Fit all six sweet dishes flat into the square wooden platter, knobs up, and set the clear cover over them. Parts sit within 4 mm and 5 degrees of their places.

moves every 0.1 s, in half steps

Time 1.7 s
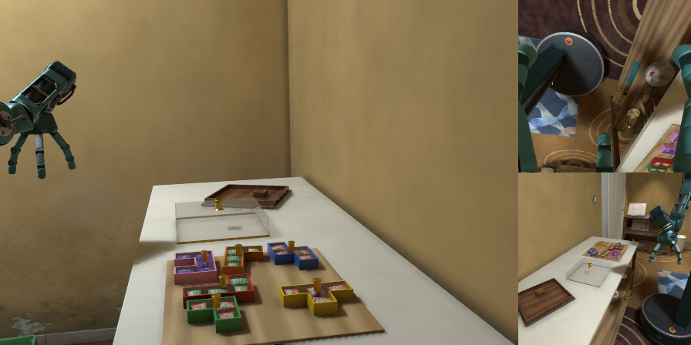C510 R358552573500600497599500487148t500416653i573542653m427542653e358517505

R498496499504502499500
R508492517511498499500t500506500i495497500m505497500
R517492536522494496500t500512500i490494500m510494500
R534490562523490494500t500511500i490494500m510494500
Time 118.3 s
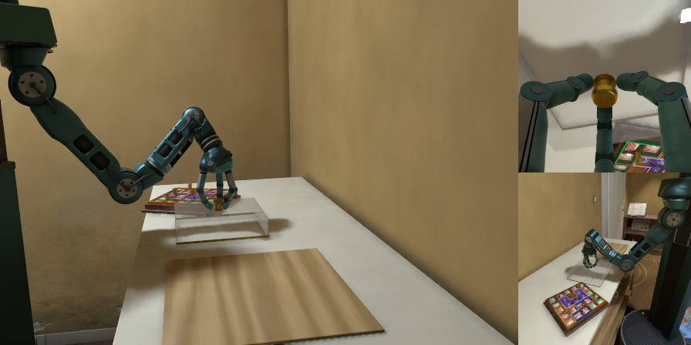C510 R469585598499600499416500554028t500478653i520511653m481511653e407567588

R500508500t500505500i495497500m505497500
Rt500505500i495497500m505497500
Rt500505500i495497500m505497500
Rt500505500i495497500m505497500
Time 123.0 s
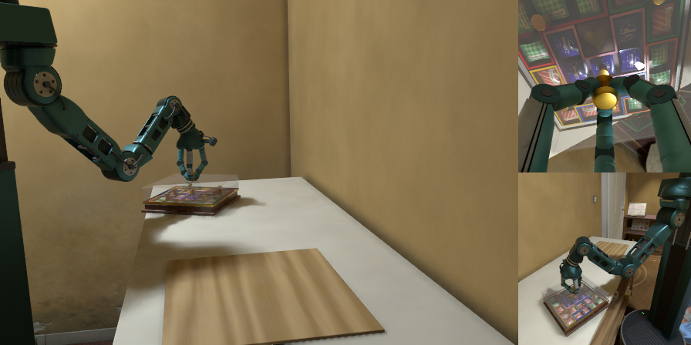C510 R440577668497600497415496447011t500485652i513508652m490506652e396558618

Rt501526484i469479474m530484476
Rt501526484i469479474m530484476
Rt501526484i469479474m530484476
R500500500499500502500t501526485i469479474m530484476
R500504500t501526485i469479474m530484476
R500508500t501526484i469479474m530484476
R498512499t501526484i469479474m530484476
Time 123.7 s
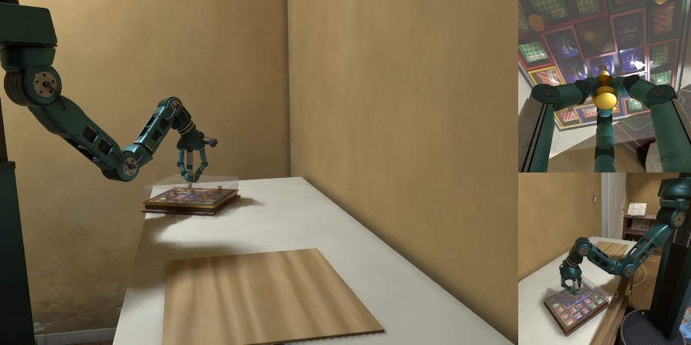C510 R440579668496600496415495447011t500485652i513508652m490506652e396558617

R498514499t501526484i469479474m530484476
R500512500t501526484i469479474m530484476
R500510500t501526484i469479474m530484476
Rt501526484i469479474m530484476
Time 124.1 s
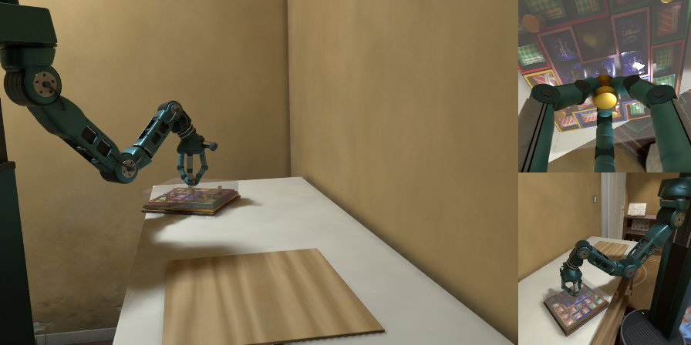C510 R440582668497600497415495447011t500485652i513508652m490506652e395560616

Rt501526484i469479474m530484476
Rt501526484i469479474m530484476
Rt501526485i469479474m530484476
R501498498t501526485i469479474m530484476
R506498500t501526485i469479474m530484476
R514498502t501526484i469479474m530484476
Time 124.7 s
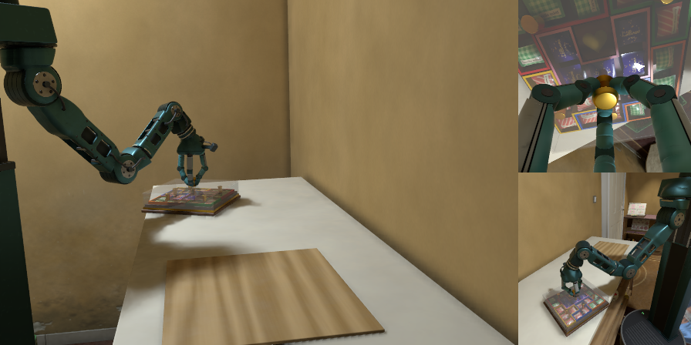C510 R440582668497600497415495447011t500485652i513508652m490506652e395560616

R524498505t501526484i469479474m530484476
R538498507t501525484i469479474m530484476
R554498509t501525485i469479474m530484476
R564498510t501525485i469479474m530484476
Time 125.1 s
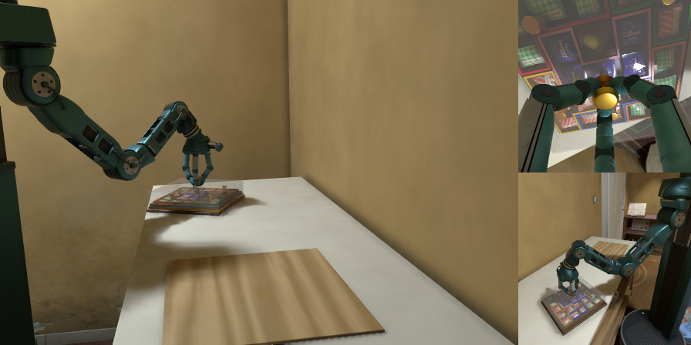C510 R446582670496600496415495447011t500486652i513508652m490506652e398557617

R574498511501498498500t501525485i469479474m530484476
R578498512t501525485i469479474m530484476
R579498515501498498500t501525485i469479474m530484476
R575498515t501525485i469479474m530484476
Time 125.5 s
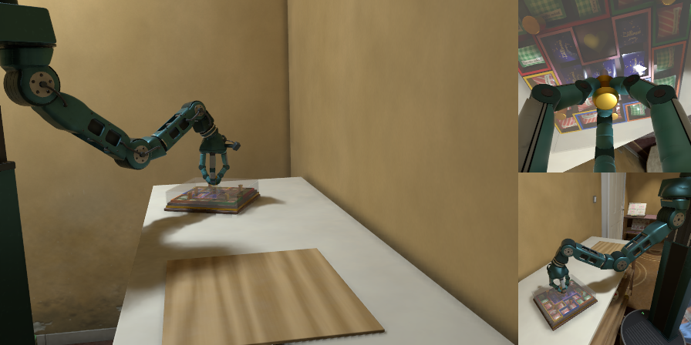C510 R460582672496600496416495446011t500486652i513508652m490506652e407549619

R569498514501498498500t501525485i469479474m530484476
R563498512t501525485i469478474m530484476
R555498510t501525485i469478474m530484476
R548498508t501525485i469478474m530484476
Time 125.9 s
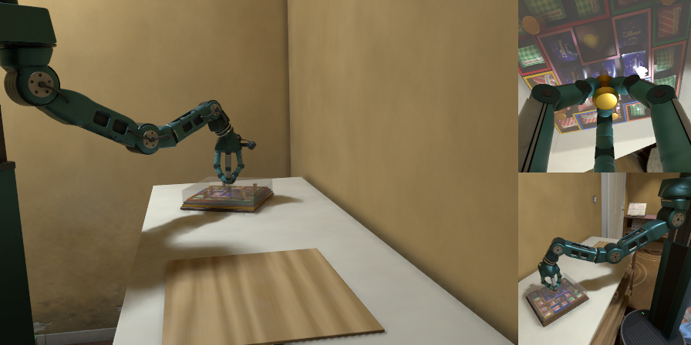C510 R472582674496600496416495445011t500486652i513508652m490506652e414538622

R540498505501498498500t501525485i469479474m530484476
R534498506t501525485i469478474m530484476
R528498504t501525485i469478474m530484476
R520498502t501525485i469478474m530484476
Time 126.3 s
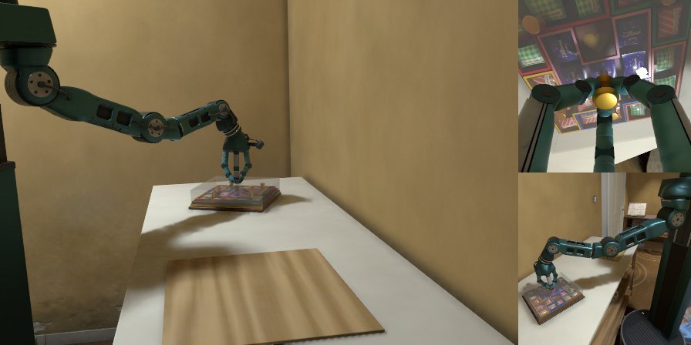C510 R477582675496600496417495444011t500486652i513508652m490506652e418531623

R510498501t501525485i469478474m530484476
R506498500t501525485i469478474m530484476
Rt501525485i469478474m530484477
Rt501525485i469478474m530484477
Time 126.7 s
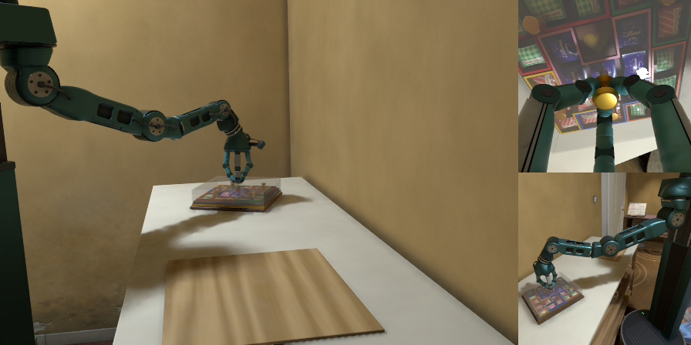C510 R478582675497600496417495444011t500486652i513508652m490506652e418530623

Rt501525485i469478474m530484477
Rt501525485i469478474m530485477
R504500499t501520489i476483482m523488484
Rt500507497i491494495m509496495
Rt500499500i501500500m499500500
Rt500499500
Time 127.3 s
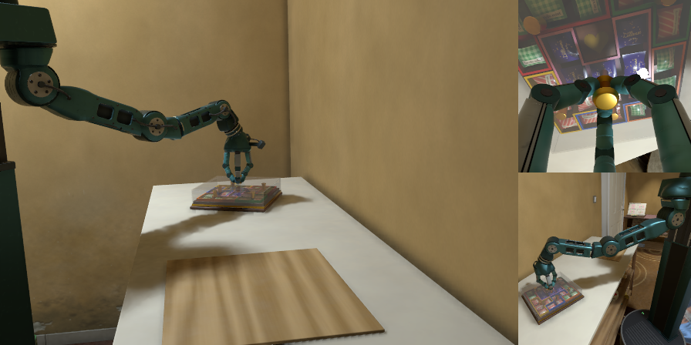C510 R478582675497600496417495444015t500484652i515508653m488507653e418530623

Rt500498500i501501500m499501500
Rt500498499i501501499m499501499
Rt500494500i505503500m495503499
Rt500489500i509505500m489506499
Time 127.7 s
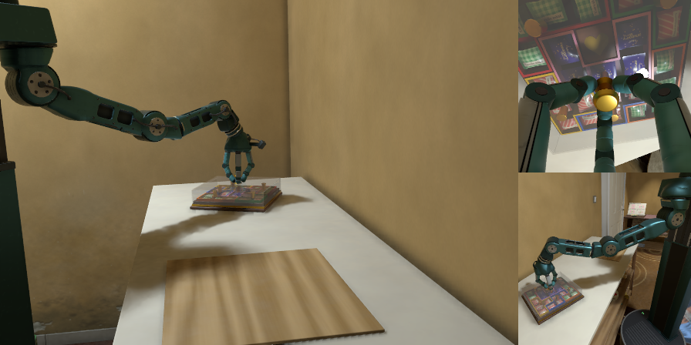C510 R479582675497600496417496445023t500480652i518510653m484509652e418530623

Rt500485500i513507500m483510499
Rt500481500i515509500m483510500
Rt500477500i516509500m484509501
Rt500481500i512507500m489506501
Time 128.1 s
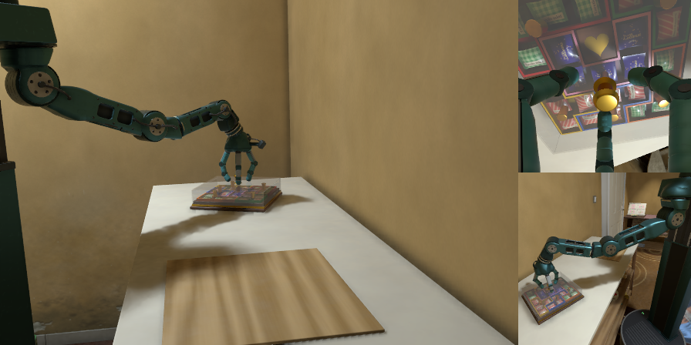C510 R479582675497600496417496445066t500456652i535520653m465520652e418530623

Rt500486500
Rt500492500
Rt500496500
Rt500499500
Rt500502500
Rt500503500
R500498500t500504500
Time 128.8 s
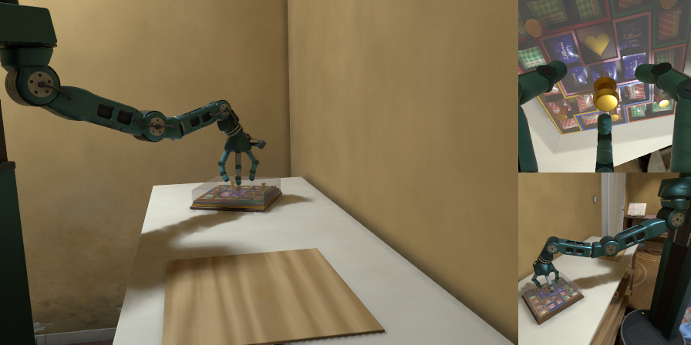C510 R479582675497600496417496444079t500447652i539523653m461523653e418530623

R500478500t500505500
R499452502500504500500
R494430498500524500500t500504501
R487424494499548498500
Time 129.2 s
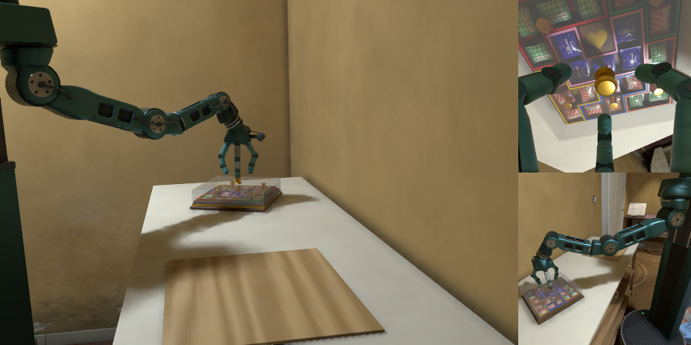C510 R478573675497600497413496450076t500452652i539523653m461523653e418528624

R480440490501570496500t500502500
R474464488504586495500
R475486486506592493500
R478494489511592491500
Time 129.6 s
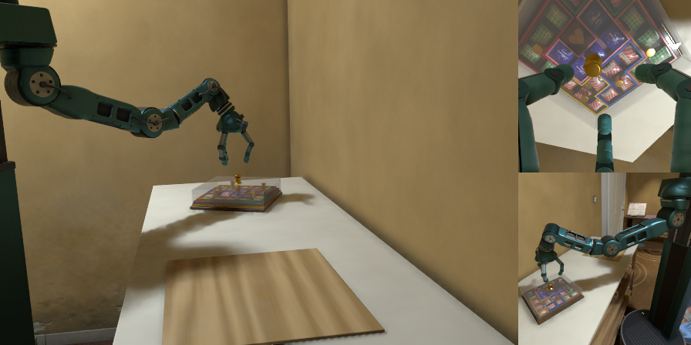C510 R474564673500600501400500504074t500454652i539523653m460523653e414528627

R481500492518590489500
R487502496522590488500
R493504502529586488500
R497502510537584488500
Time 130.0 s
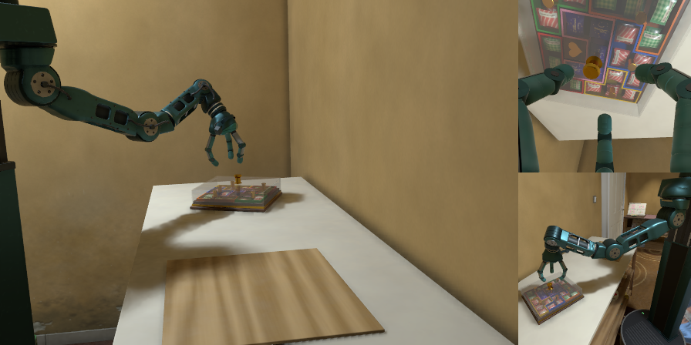C510 R471564673514598514423502563074t500454652i539523653m460523653e411531629

R506502516543580489500
R516500523548578491500
R525502530551576496500
R527502535556574502500
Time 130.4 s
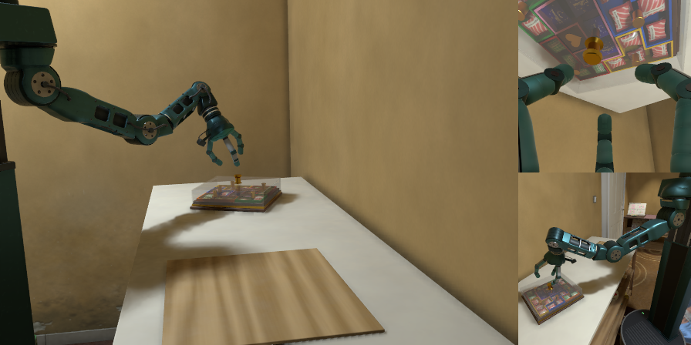C510 R475565678533588533468478592074t500454652i539523653m460523653e410533628

R527500535555574510500
R524500532556574516500
R517498526553572524500
R511498520552570530500
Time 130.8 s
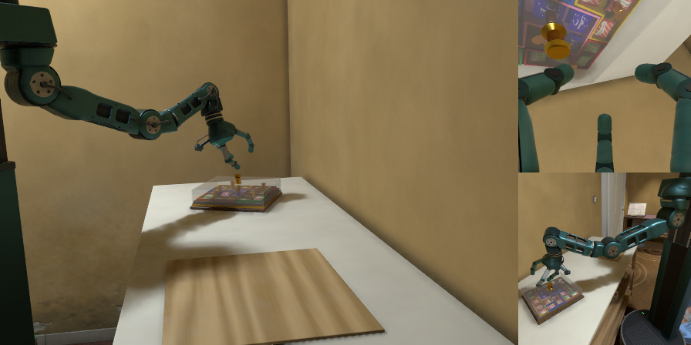C510 R480564685546577544520443579074t500454652i539523653m460523653e414529627

R504498514550570537500
R498500508547570541500
R491500502542570543500
R485500496539570547500
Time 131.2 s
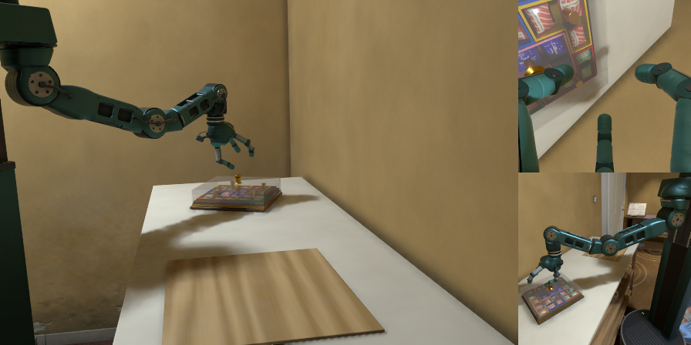C510 R479564687549575545568435535074t500454652i539523653m460523653e418529624

R477498487533570551500
R471500479526572553500
R462498472517572555500
R454500466509574555500
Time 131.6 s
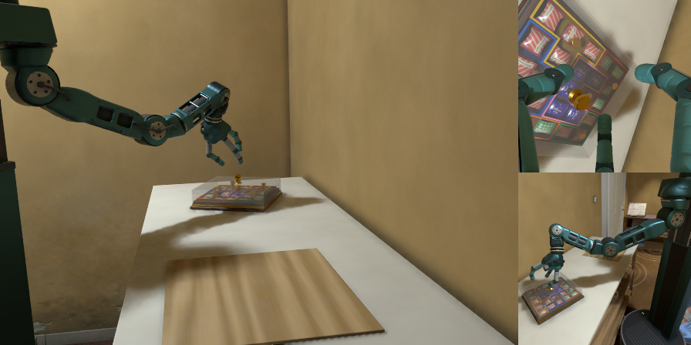C510 R473564683541584536591463481074t500454652i539523653m460523653e419534619

R446500455503576553500
R440502447500578550500
R431502438497580545500
R424504432495584540500
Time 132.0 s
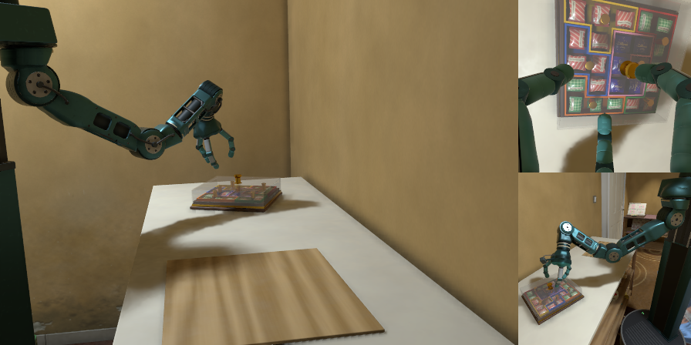C510 R460564673525595519574494433074t500454652i539523653m460523653e416544614

R419516428496588536500
R419534428497588530500
R423564434498582522500
R435588444499572516500
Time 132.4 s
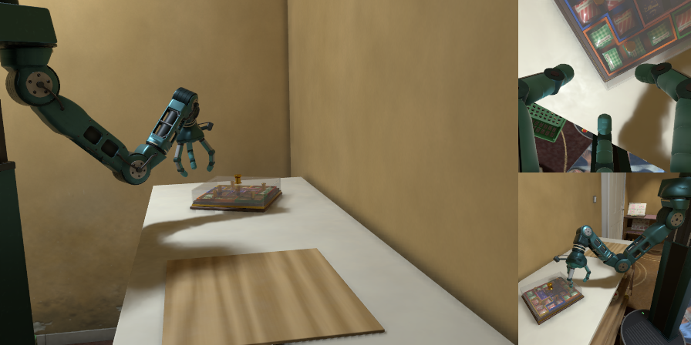C510 R443572658512599507522505403074t500454652i539523653m460523653e404561606

R457598461499546510500
R479592479
R494576492
R499556498500500500500
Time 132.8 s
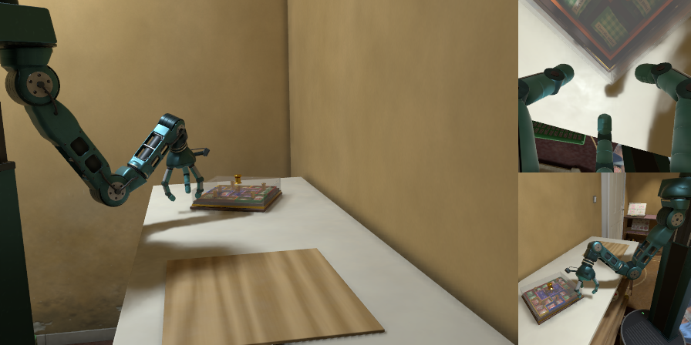C510 R437590653508600505501505400074t500454652i539523653m460523653e393572597

R500530500
R500510500
hold
R500500500
R502500501
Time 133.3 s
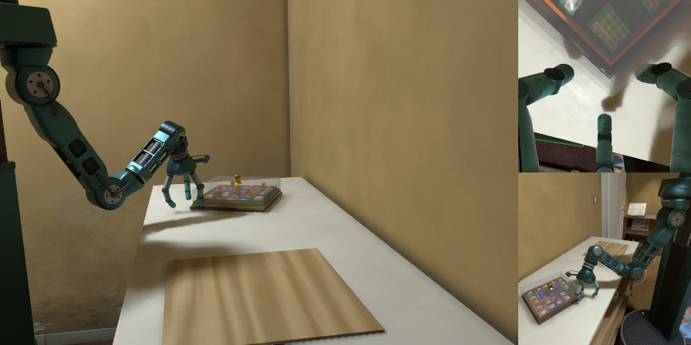C510 R437594652508600505501505400074t500454652i539523653m460523653e391573595

R510500503
R519498506
R529498506
R540500507
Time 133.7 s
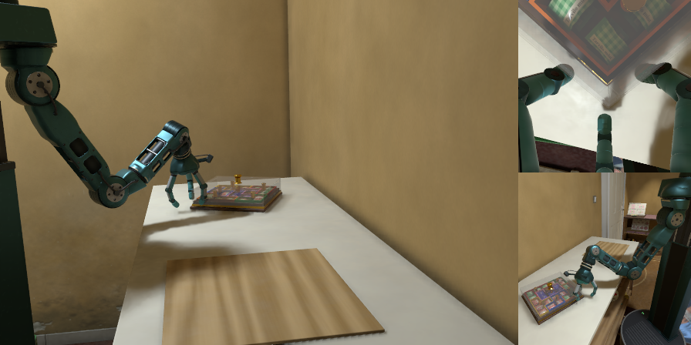C510 R441594653508600505501505400074t500454652i539523653m460523653e393572596

R549500510
R554500509
R557500510
R553500511
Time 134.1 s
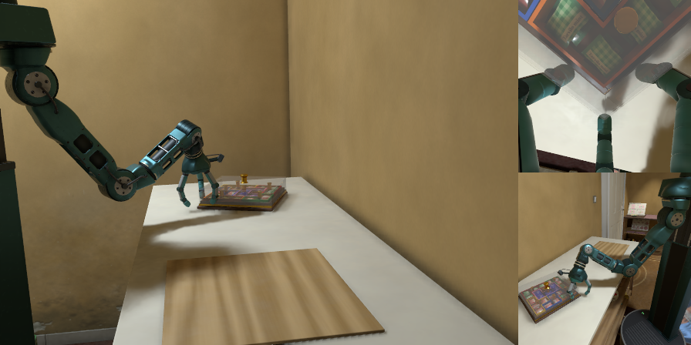C510 R450594655508600505502505400074t500455652i540523653m460523653e400568599

R545498509t500498501
R536498506
R528500504
R518500503
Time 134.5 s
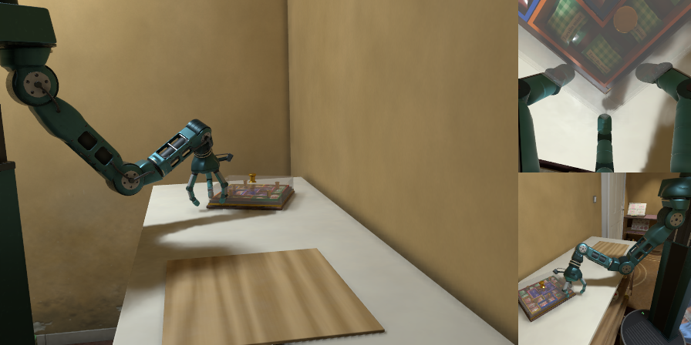C510 R456594656507600505502505400074t500455653i540523653m460523653e404564600

R502494501
R484484497
R462462493t500498500
R441442487t500500499
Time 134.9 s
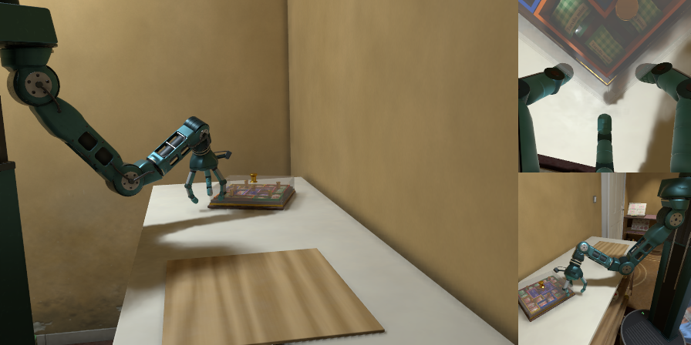C510 R454590656508600505501505400075t500453653i540523653m460523653e403565600

R429426486
R429422486t500501500
R443432488498500499500
R459448492
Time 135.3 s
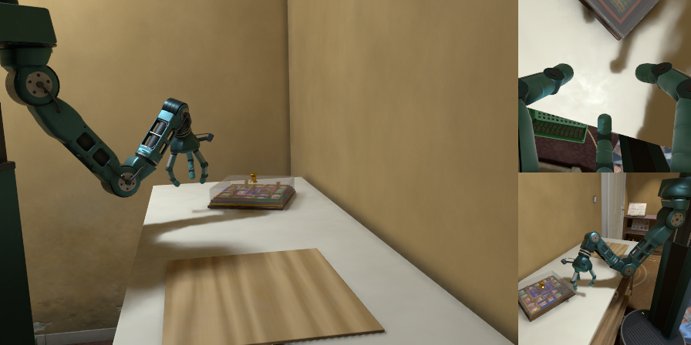C510 R440575653509599506501505400075t500454653i540523653m460523653e400566602

R478470496
hold
R498500499
hold
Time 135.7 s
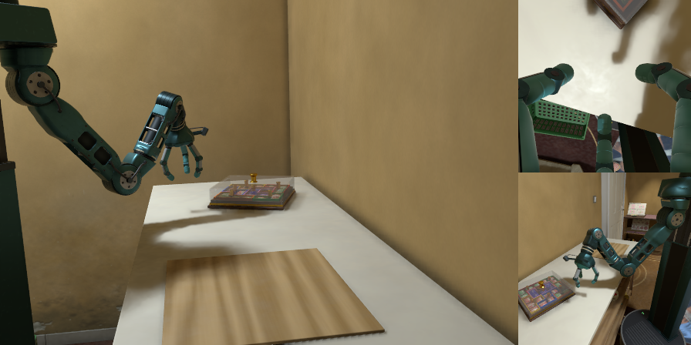C510 R437572652509599505501505400075t500454653i540523653m460523653e400565603

R502502501
R510516503
R522532504
R536554506
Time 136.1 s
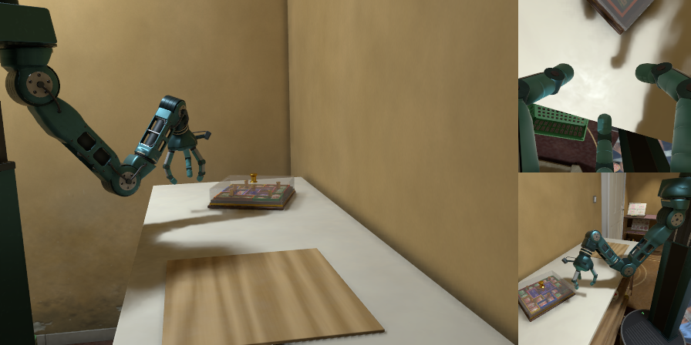C510 R440576653509599505501505400075t500454653i540523653m460523653e400566603

R547568510
R549572510
R545568509
R541554508
